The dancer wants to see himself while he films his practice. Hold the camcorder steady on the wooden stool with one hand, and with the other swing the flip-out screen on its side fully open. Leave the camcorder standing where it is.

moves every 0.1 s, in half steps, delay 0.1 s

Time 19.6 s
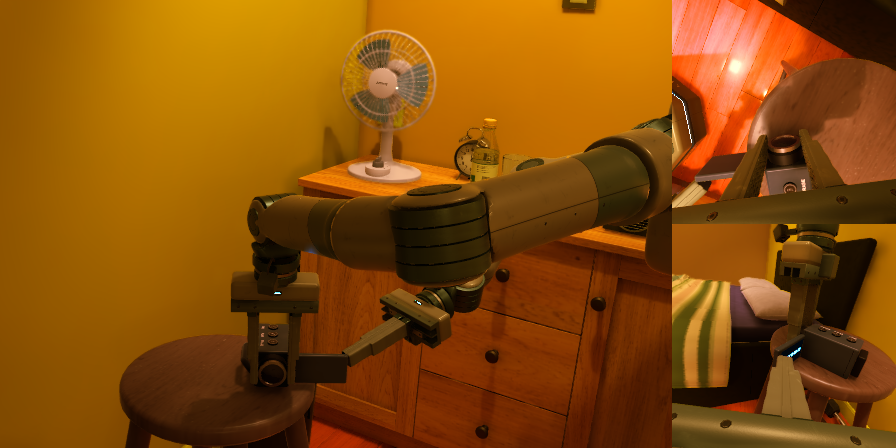C518 R511648524422526443441499581000e610597626 L482652512500600505400500493045e531565441

hold
R506494503 L496496499500504500500
R512488508 L489496498500510500500
R523480516 L474496498500522500500
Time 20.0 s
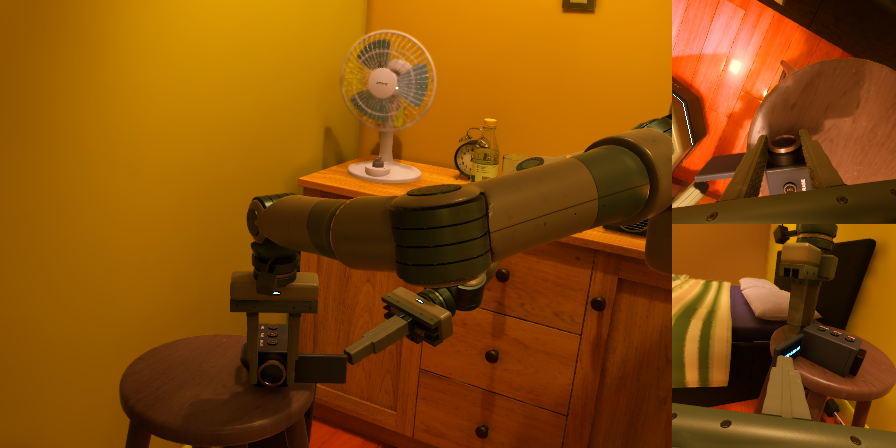C518 R512647525422526443441499580000e611597627 L482652512500600505400500494045e531565441

R534474523500500500540 L463496496501532501500
R539472528500500500540 L455496496501538501500
R542472531500500500540 L450496495501542501500
R545472531500500500540 L449496499500542500500
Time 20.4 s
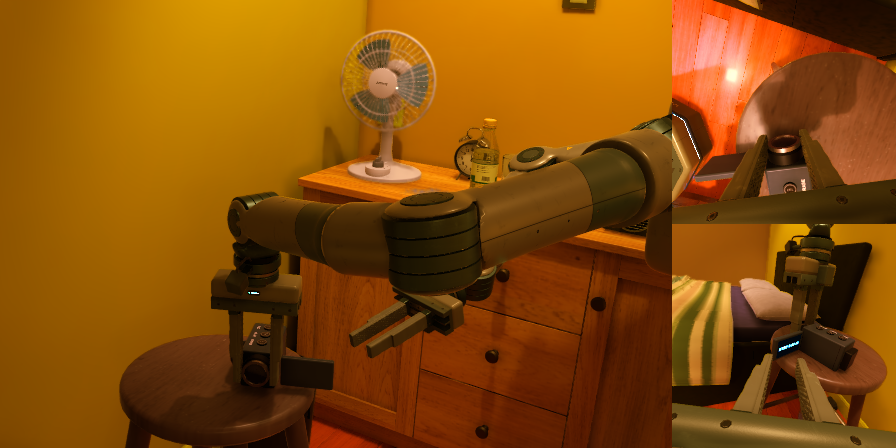C518 R518643529422527443441499581044e612593633 L475652511501600505401500514045e529568444

R547474532500500500540 L448496501500544500500
R547474532499500501527 L449496502500544500500
R547474532 L451496504501544501500
R544476532 L452496505501542501500
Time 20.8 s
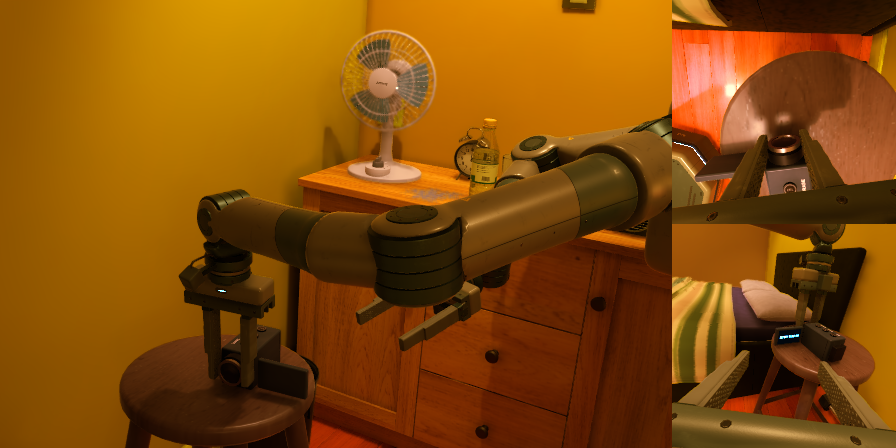C518 R525639535422526443441499581100e614588641 L465652511503600505409501540045e526574450

R541476529500498500500 L454496506501542501500
R534482523 L454496509501542501500
R526488516 L454496509500544500500
L455496511500544500500
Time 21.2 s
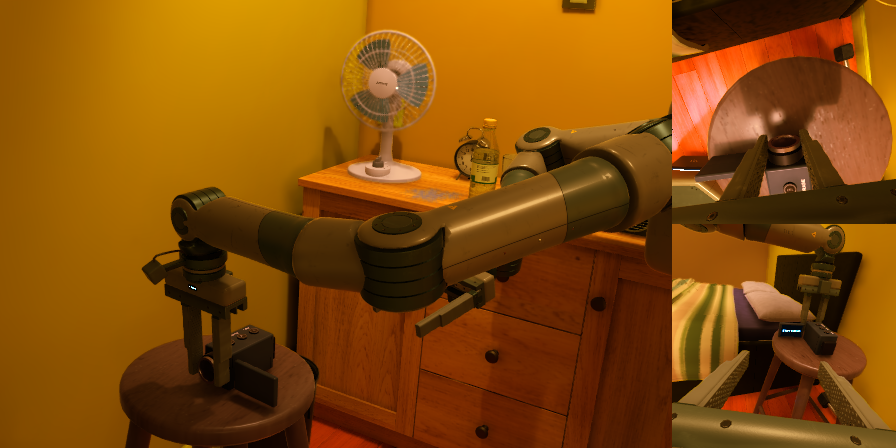C518 R532636540422526443441500580100e618585648 L457652513504600504422500563045e523579457

R507496504 L457496512500544500500
L458496513501542501500
L460496515501542501500
L461496516499542501500
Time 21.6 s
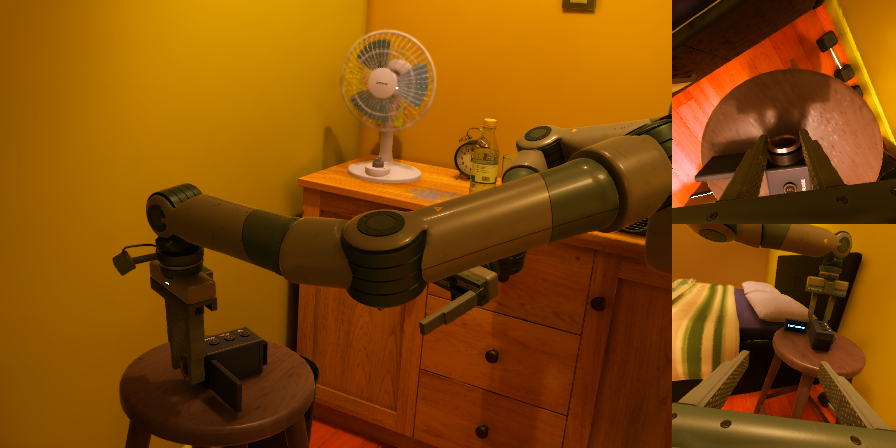C518 R533635540422526443440500580100e619584650 L448652515505600503442500582045e519582467

L463496517499542501500
L465496517500542500500
L470496516500540500500
L477496514500532500500
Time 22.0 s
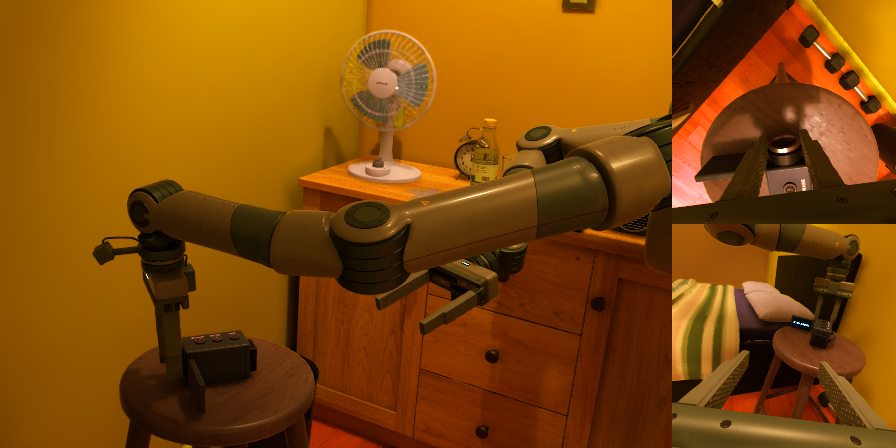C518 R533635540422526443440500580100e619584650 L441652518506600502466500594045e515582478

L486496509501522501500
L493496505
L499496501500504500500
hold
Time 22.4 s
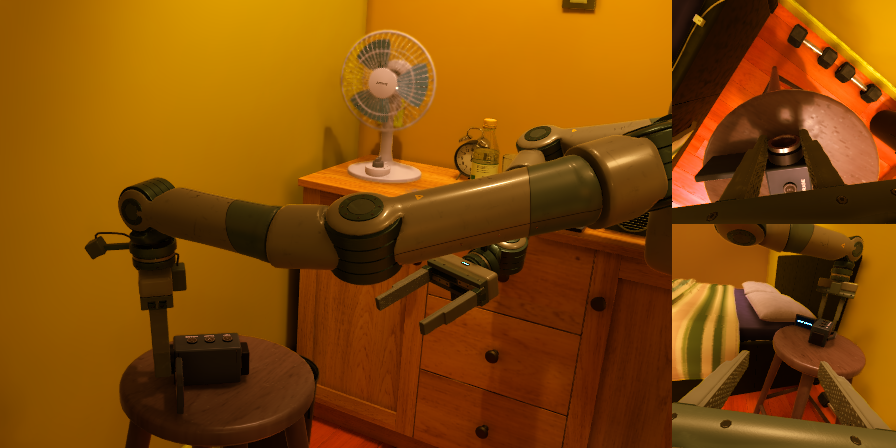C518 R533635540422526443440500580100e619584650 L438652519505600502478500598045e514582485

hold
hold
L506496500500500500533
hold
hold
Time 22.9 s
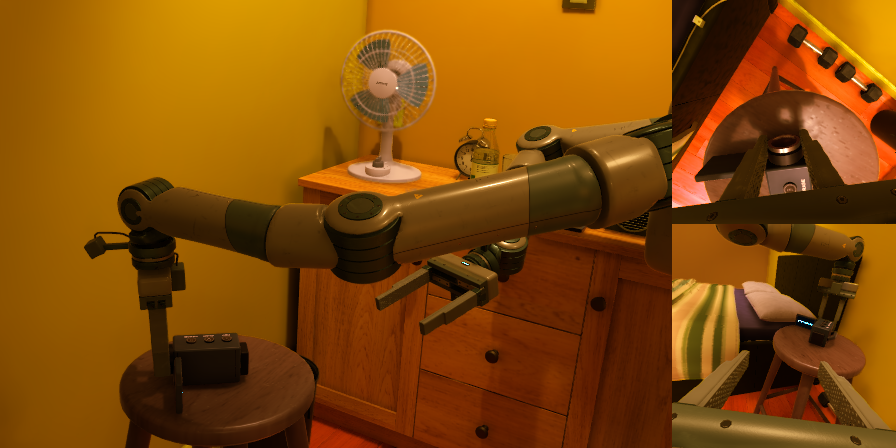C518 R533635540422526443440500580100e619584650 L438652519505600501478500598045e513581485

hold
L501492499500500500512
L499480499
L497458500
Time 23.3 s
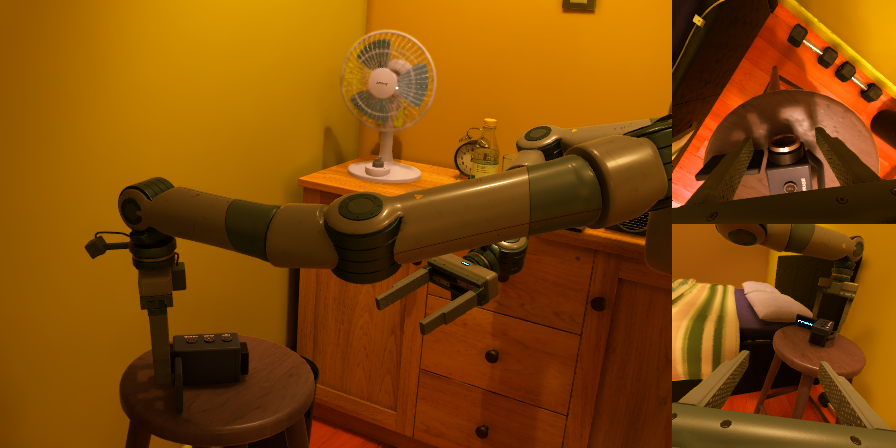C518 R533635540422526443440500580100e619584650 L438652519506600501478500598090e513581485

L496434499
L496414499
L497402497
L499400499
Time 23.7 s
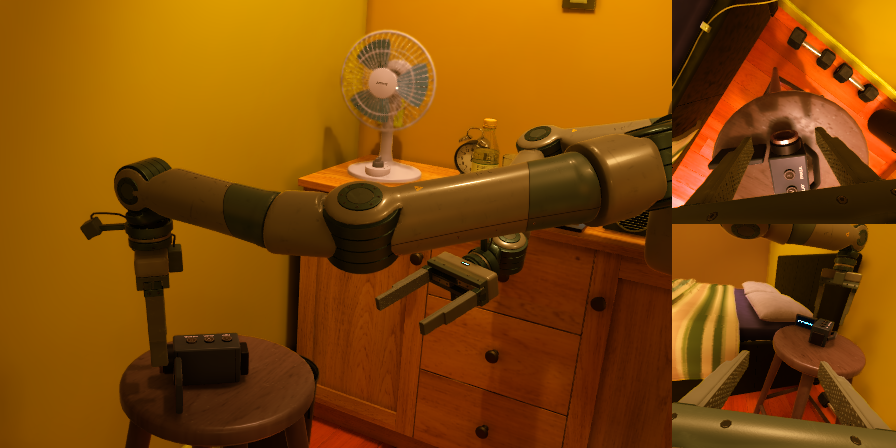C518 R533635540422526443440500580100e619584650 L437643519506600501478500598090e512577486

L500400500
L501414499
L503434500
L504460498
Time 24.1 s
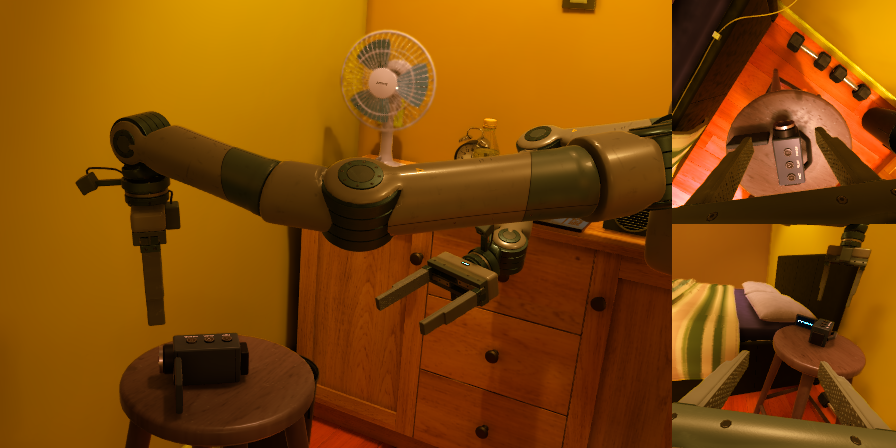C518 R533635540422526443440500580100e619584650 L436626519505600501478500598090e511570486

L503480500
hold
hold
hold
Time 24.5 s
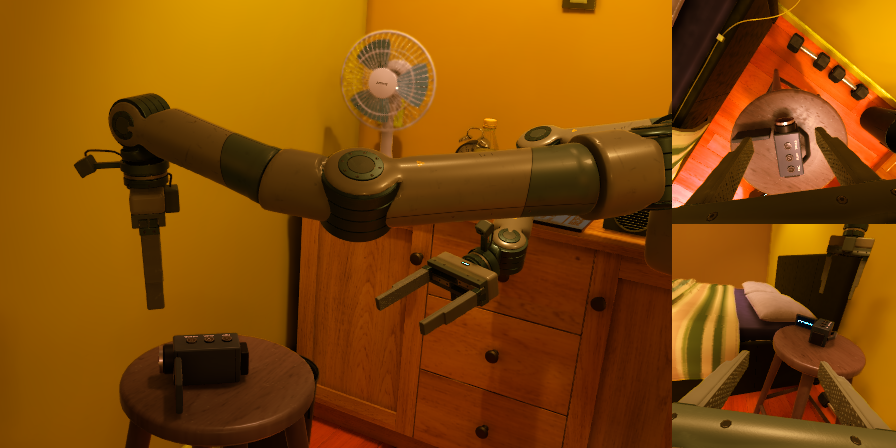C518 R533635540422526443440500580100e619584650 L436621519506600501478500598090e511567487

hold
hold
hold
hold
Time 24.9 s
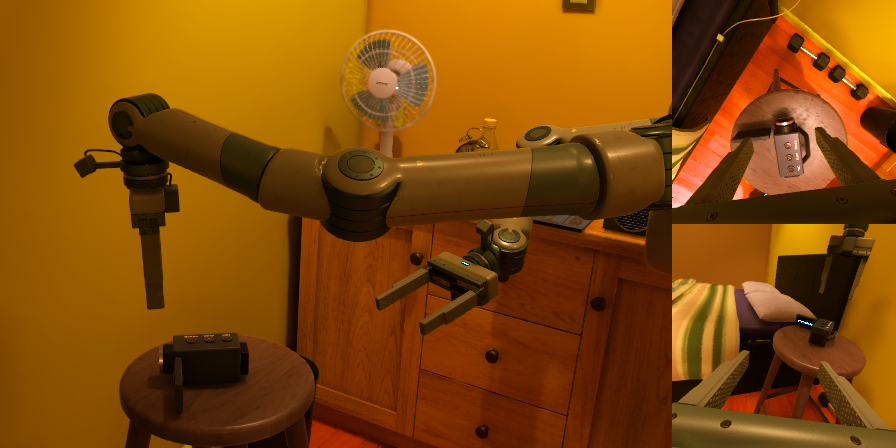C518 R533635540422526443440500580100e619584650 L436621519506600501478500598090e511567487

hold
hold
hold
hold
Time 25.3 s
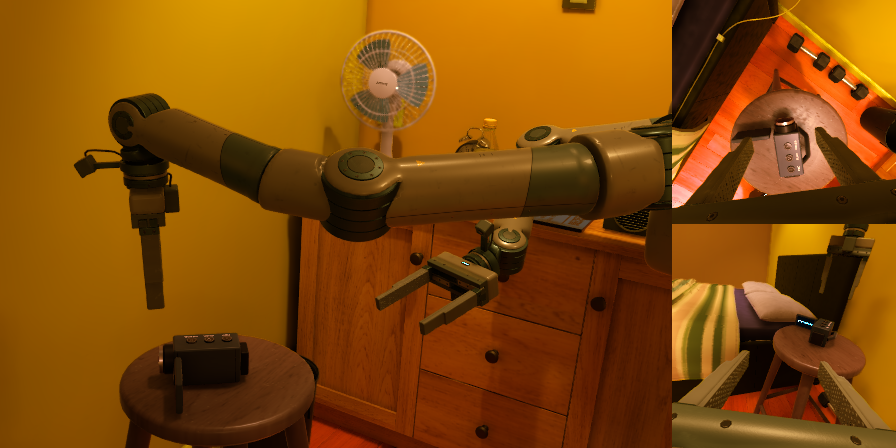C518 R533635540422526443440500580100e619584650 L436621519506600501478500598090e511567487

done
